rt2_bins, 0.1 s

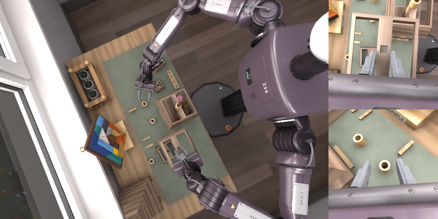R 594 -82 115, 26 65 -71, 93 -38 -1, 48. L 447 226 346, 15 -47 -87, -95 -30 0, 25. Base. Camera 503 125 1191, -2 -11 -99, -99 16 0

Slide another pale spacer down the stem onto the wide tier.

0 131 132 121 128 128 121 144 126 116 142 128 128 128 254 128 128 128
